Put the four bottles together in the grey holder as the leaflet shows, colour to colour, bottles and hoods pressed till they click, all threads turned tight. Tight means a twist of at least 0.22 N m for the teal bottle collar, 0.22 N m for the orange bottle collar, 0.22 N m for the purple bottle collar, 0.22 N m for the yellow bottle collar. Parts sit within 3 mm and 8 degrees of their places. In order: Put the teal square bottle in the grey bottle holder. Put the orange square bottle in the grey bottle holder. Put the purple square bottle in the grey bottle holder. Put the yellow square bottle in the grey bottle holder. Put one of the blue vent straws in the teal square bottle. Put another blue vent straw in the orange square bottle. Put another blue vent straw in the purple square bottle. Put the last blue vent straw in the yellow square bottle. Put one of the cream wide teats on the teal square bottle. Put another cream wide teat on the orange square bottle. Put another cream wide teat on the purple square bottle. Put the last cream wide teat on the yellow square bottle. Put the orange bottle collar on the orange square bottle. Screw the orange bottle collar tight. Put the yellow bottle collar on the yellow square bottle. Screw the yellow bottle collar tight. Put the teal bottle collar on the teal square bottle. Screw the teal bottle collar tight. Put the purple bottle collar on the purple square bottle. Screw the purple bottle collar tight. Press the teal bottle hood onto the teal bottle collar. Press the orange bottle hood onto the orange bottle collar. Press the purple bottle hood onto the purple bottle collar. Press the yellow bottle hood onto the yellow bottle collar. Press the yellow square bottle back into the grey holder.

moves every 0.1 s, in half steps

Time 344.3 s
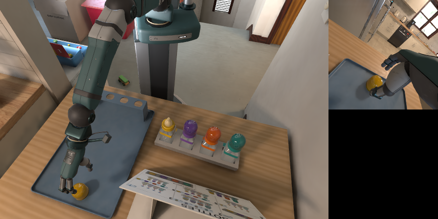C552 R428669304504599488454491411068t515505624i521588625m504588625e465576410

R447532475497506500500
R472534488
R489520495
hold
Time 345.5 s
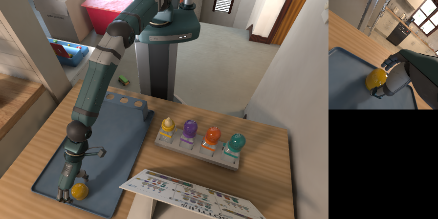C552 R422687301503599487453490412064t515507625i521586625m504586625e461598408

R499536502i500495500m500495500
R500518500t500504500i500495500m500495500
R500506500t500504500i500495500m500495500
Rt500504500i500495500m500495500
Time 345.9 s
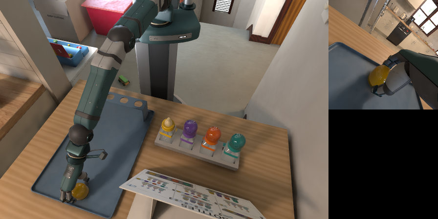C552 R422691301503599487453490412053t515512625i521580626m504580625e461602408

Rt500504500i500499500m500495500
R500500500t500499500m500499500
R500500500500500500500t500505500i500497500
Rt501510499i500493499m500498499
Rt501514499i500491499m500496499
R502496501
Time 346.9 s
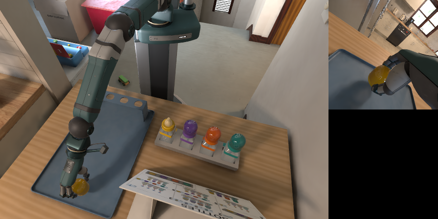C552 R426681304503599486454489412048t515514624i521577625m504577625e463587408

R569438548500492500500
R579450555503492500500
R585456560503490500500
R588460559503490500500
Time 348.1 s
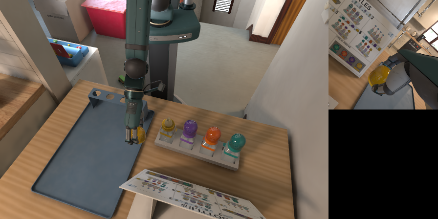C552 R479652342506599487477489403047t515515624i521577625m504576625e487535432

R591462559503484500500
R589464557501482498500
R583470553501484498500
R574478547501484498500
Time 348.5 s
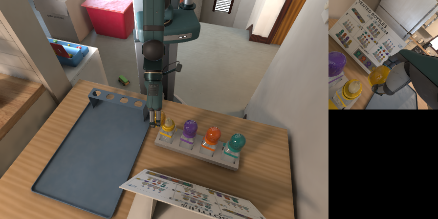C552 R497644354507599488489489401047t515515624i521577625m504576625e493527444

R555498533503488500500
R533518518
R517516504501498498500
R507506500
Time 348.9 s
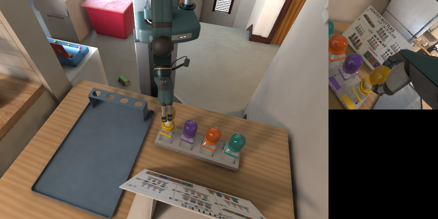C552 R505646359508599490494490401047t515515624i521577625m504576625e496526446

hold
hold
R501516498500502497500
R502534497498504496500
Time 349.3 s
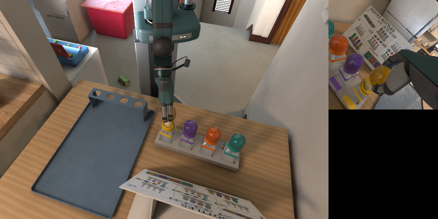C552 R505647360509599489494490401047t515515624i521577625m504576625e496526445

R501548498
R500552500
R500544500
R500532500
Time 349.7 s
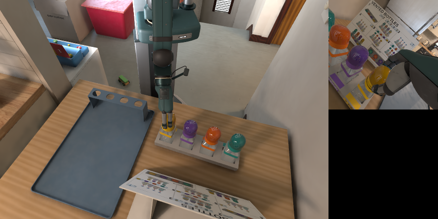C552 R505658359510599489493489401049t515513624i521577625m504577625e496532436

R500516500
hold
hold
R500510500t501519498i500489498m501494499
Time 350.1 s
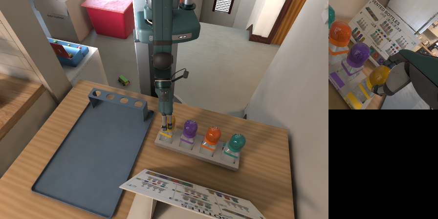C552 R505660359510599488493489401049t514513624i521578626m504577625e497533435

R500520500t502531494i500481496m501490498
R500522500t503540489i499475494m501486497
R500526500t504540488i499474493m501486496
R502524501t504541488
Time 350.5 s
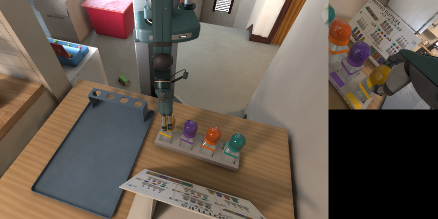C552 R505661359510599488493489401048t515514624i522577625m504577625e497534433

hold
R503516500
R503508500
hold
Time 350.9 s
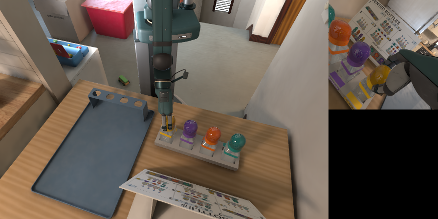C552 R505660359510599489492489401048t515514624i522577625m504577625e497534434

hold
R502506501
R502502501
R503500500
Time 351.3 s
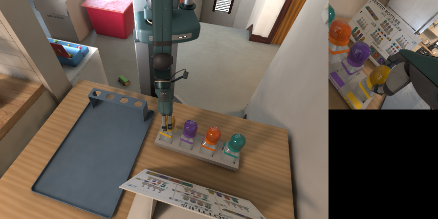C552 R505660359510599489492490401048t515514624i522577625m504577625e496533434

R503496500
hold
R500498500
hold
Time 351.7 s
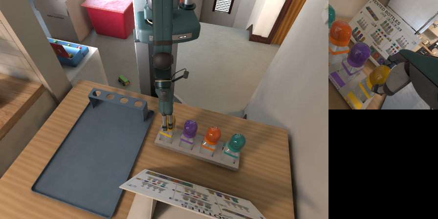C552 R505660359510599489493490401048t514514624i522577625m504577625e497533435

hold
R500494500
R500490500
R500492500
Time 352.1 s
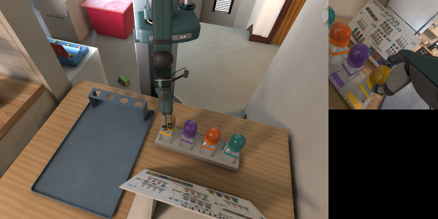C552 R505659359510599489493490401048t514514624i522577625m504577625e496533435

hold
hold
R501504498
R501508498
hold
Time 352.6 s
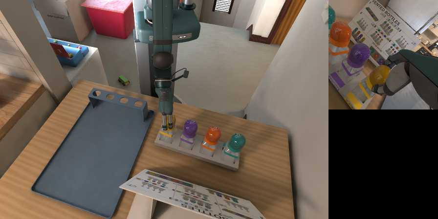C552 R506659359510599489493490401048t514514624i522577625m504577625e497533435

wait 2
Rt502522497i499487498m500493499
Rt500499500i500499500m500499500
Rt500498500i500502500m500502500
Rt500497500i500504500m500504500
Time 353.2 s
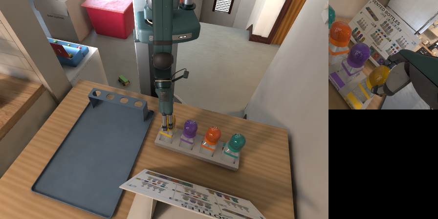C552 R506660359510599489493489401052t514511624i522578625m504577625e497533435

Rt500492500i500511500m500511500
R499500502t501492500i499511500m500511500
Rt501496500i499505500m500506500
Rt501501500m500501500
